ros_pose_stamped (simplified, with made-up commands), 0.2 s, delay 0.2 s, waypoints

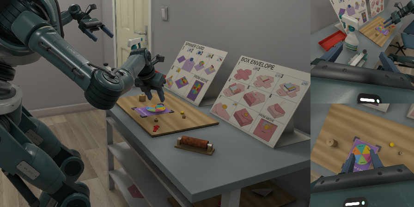R 490 -81 67, 40 36 -84, 68 -73 1, 45. L 367 394 242, 55 -64 -54, -77 -64 -3, 110. Base. Camera 126 -1200 456, 29 90 -33, 95 -30 1
right_pose: {position: {x: 0.4898, y: -0.0809, z: 0.0665}, orientation: {x: -0.893, y: -0.352, z: -0.263, w: 0.099}}
right_gripper: {position: 0.0447}
left_pose: {position: {x: 0.3668, y: 0.3944, z: 0.2415}, orientation: {x: 0.789, y: -0.381, z: 0.441, w: 0.193}}
left_gripper: {position: 0.1100}
base: {forward: 0.0000, left: 0.0000, turn_left: 0.000}

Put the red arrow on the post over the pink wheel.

right_pose: {position: {x: 0.4711, y: -0.1381, z: 0.0698}, orientation: {x: -0.879, y: -0.407, z: -0.226, w: 0.101}}
right_gripper: {position: 0.0255}
left_pose: {position: {x: 0.3668, y: 0.3943, z: 0.2415}, orientation: {x: 0.789, y: -0.381, z: 0.441, w: 0.193}}
base: {forward: 0.0002, left: 0.0002, turn_left: 0.000}
